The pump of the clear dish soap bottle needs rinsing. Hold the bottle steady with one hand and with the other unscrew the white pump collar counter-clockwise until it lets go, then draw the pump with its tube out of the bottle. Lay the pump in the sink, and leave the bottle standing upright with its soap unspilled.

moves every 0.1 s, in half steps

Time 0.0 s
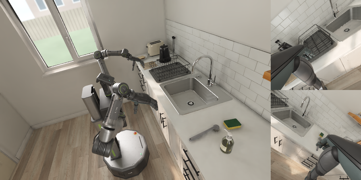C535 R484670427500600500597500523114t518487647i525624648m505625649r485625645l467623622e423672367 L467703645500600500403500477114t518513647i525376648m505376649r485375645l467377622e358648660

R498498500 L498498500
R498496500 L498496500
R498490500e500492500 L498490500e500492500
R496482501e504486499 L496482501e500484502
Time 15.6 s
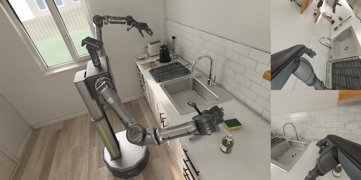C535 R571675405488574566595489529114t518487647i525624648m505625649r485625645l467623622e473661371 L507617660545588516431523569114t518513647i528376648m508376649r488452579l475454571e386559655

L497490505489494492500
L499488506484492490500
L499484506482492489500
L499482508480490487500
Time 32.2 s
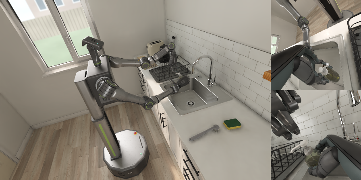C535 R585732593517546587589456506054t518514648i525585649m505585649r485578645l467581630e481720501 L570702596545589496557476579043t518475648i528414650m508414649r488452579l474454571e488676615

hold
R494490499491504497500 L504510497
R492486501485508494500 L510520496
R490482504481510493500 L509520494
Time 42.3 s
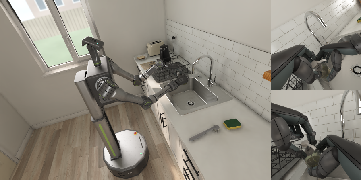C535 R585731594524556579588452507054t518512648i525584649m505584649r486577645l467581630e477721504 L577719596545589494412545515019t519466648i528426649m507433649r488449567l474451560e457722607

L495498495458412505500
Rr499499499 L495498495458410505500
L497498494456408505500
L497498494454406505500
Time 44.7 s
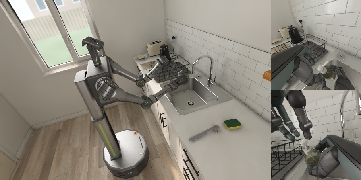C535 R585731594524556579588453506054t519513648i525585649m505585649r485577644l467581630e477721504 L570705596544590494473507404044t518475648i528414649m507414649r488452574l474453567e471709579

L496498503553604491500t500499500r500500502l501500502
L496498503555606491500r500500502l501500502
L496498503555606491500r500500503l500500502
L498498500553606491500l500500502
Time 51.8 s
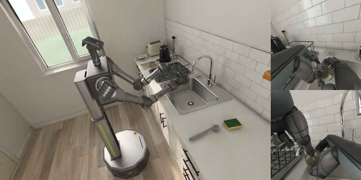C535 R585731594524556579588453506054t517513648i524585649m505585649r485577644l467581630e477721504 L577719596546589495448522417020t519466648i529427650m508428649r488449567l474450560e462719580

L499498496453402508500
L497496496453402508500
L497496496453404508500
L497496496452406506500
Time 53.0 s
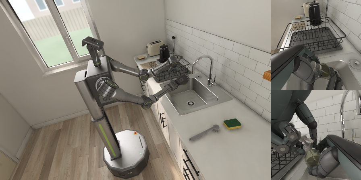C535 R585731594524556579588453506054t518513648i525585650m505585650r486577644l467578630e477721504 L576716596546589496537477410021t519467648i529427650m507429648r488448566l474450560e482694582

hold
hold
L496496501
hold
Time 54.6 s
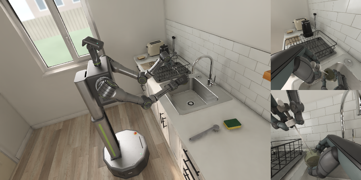C535 R585730594524556579588453506054t518512648i525584650m504584650r485576644l467577630e477721504 L565695597546589496507492401021t518467648i529427650m507428649r488448566l474450560e478701580

L462426502516530499500t502478494m500507497
R497496496 L470442501512524500500
R498494486r500498499 L480466501508514499500
R499494470t501529496 L489484498504508499500
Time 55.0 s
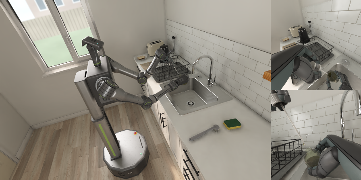C535 R585730593524556579588453506054t518512648i525584650m504584650r485576644l467577630e477721504 L560686598545589496493498400021t518467648i529427650m507428649r488448566l474450560e477701580

R501494445500502502500 L498494490500508500500t502485496i498512496m500504498
R504492424503504504500 L503494481498514500500
R508486399503508508500 L505500471496524501500
R509480381504512510500 L508508464494532501500
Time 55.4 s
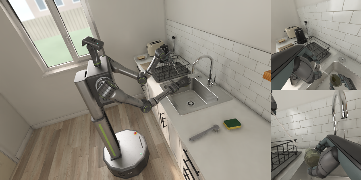C535 R586729580525556579589455503054t518512648i525584650m504584650r485576644l467577630e476725497 L561686594544589490484497401022t518467648i529427650m507428649r488448566l474450560e477701580

R509474369504514510500 L513526455492538501500
R508472365504514510500 L518538450490542500500
R508468365506514511500 L521554446490546500500t502483495m500506498
R509466367506514511500 L523562445490548500500t502481495i497514496
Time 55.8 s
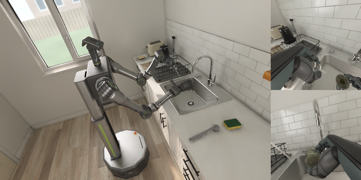C535 R588725556528556578592461494054t518512648i525584650m504584650r485576644l467577630e474731484 L565693585539589475460492409021t518467648i529427650m507428649r488448566l474450560e475705580

R509464367506514511500 L523574445490548502500t502479494i497515495m500507498
R509464367504514512500 L525578445488546500500
R509464367504514512500 L527588443488546500500t503479494
R509464369504514512500 L529592443488546500500
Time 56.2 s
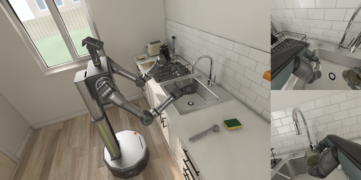C535 R590720536531555577593467486054t518512648i525584650m504584650r485576644l467577630e476733467 L569705576530587462439487422021t518467648i529428650m507428649r488448566l474450560e470710581

R509464369504514512500 L529600443490548502500
R509464369504514513500 L531604442490546500500
R509464369504514513500 L531612442490546500500
R509468367506514511500 L531616442490544500500
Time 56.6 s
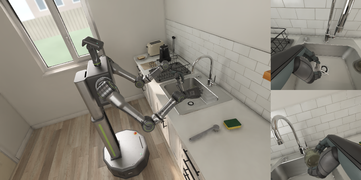C535 R592714510533556576594476476054t518512648i525584650m504584650r485576644l467577630e478730448 L575725563515585449418482446021t518467648i529428650m507428649r488448566l474450560e468714583

R509470367504514512500 L531618444490542500500
R509472367504514512500 L529620445490536500500
R509470369504514512500 L528620447494522499500
R509472367504514512500 L522620452
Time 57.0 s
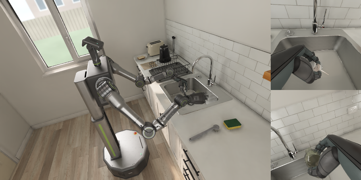C535 R594710490535556575593482469054t518512648i525584650m504584650r485576644l467577630e479724427 L579743554504583444409479463021t518467648i529428650m507428649r488448566l474450560e469712584

R509476367504514510500 L516616463
R508478365504512510500 L511608482
R509482367504512510500 L504594510
R509482367504512510500 L498580535
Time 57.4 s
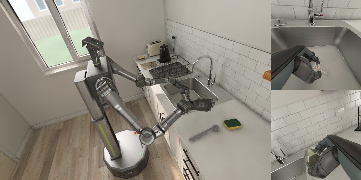C535 R597707464538557573591490461054t518512648i525584650m504584650r485576644l467577630e478714408 L582764550503582443409479464021t518467648i529428650m507428650r488448566l474450560e470711581

R509488367504512510500 L493570546
R509490367504512510500 L493564542
R510494365501512508500 L495554529t504479494m500509496
R510498365501510508500 L495546519
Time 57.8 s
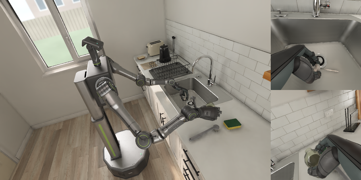C535 R599706440539557572589496455054t518512648i525584650m504584650r485576644l467577630e475703393 L582775557504582443409479464022t517467648i530428650m508426651r488448566l474450560e471710586

R510502363 L496536513
R510506365 L496528511
R508512365
R509518367 L494504503t505479494i496514495m499511494
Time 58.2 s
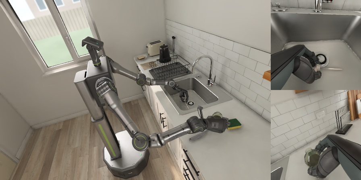C535 R601708416539558572588498453054t518512648i525584650m504584650r485576644l467577630e472694383 L582780558504582443409479464022t518467648i530428650m508425651r488448566l474450560e472708587

R507524371
R508530377
R506536390
R506542404
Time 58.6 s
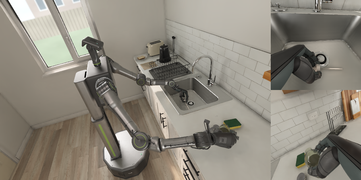C535 R603713397539558572588498453054t518512648i525584650m504584650r485576644l467577630e473689381 L582780558504582443409480464023t518467648i528428650m507426650r488448566l474450560e472709587

R503544422
R502544439
R499542460
R500538474
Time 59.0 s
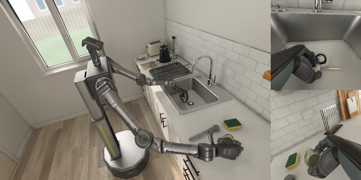C535 R604723385540557572588497453054t518512648i525584650m504584650r485576644l467577630e477688384 L582780558504582443409480464023t518467648i528428650m507426650r488448566l474450560e472709587

R498530488
R497518494
hold
R494502501
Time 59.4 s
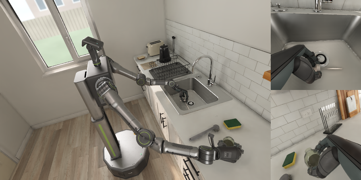C535 R604726383540557571588497453054t518512648i525584650m504584650r485576644l467577630e479689386 L582780558504582443409480464022t519467648i528428650m507426650r488448566l474450560e472709587

hold
hold
hold
hold
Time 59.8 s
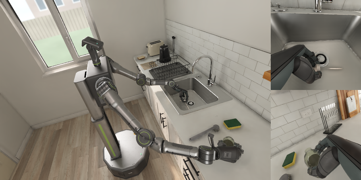C535 R604726383540558571588497453054t518512648i525584650m505584650r485576644l467577630e479689386 L582780558504582443409480464022t519467648i528428650m507426650r488448566l474450560e472708587

hold
hold
R496502503t500517498i500491498m500494498r500499500 Lt501487497i498508498m500507497
Rt500503500i500498500m500499500r500499500 Lt500498500i500501500m500501500
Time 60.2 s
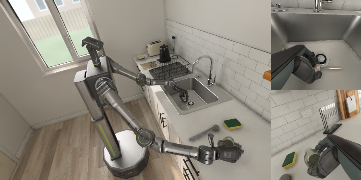C535 R604726383540558571588497453055t519511648i525584650m505584650r485576644l467577630e479689386 L582780558504582443409480464023t519468648i528427650m507426650r488448566l474450560e472708587

Rt500499500i500501500m500501500r500501500l500501500 Lt500501500i500499500m500499500
hold
Rt500501500i500501500m500501500r500502500l500502500 Lt501500499i500499499m500499499
Rt499501500i500501500m500501500r500502500l500502500 Lt501500500i500499500
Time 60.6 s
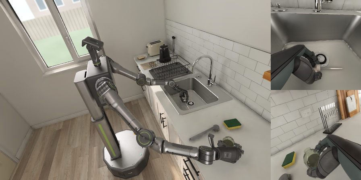C535 R604727383540558571588497453059t519509648i525586650m504585650r485577644l467578630e479689386 L582780558504582444409480464027t518470648i529426650m507424651r488448566l474450560e472708586

Rt499497500i500504500m500504500r500504500l500505500 Lt501504500i500496500m500496500
R496496503i500510499m500510499r500511500l500510500 Lt500507500i500489499m500490499r500500503l500501502
Rt498495500i500513499m500513499r500513501l501515500 Lt499509500i499488499m500489499r500503507l501503506
Rt499495500i500513500m500513499r500519501l500520500 Lt499509500i500488500m500489499r500505506l500502504
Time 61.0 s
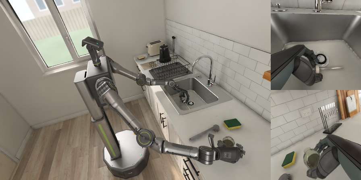C535 R604727383540558571588497453075t518505648i525597649m504597650r485590645l467592630e479689386 L582780558504583444409480464045t518477648i528415649m507414649r488450571l474452564e472709586

Ri500510500m500510500r500516501l500518500 Li500493500r500502506l501502506
Rt500499500m500506500r500513500 Lt500502500r500499504l501501505
Rt500501500 Lt500499500r500499504l501501505
Rt500502500l500501500 Lt500498500l500500502
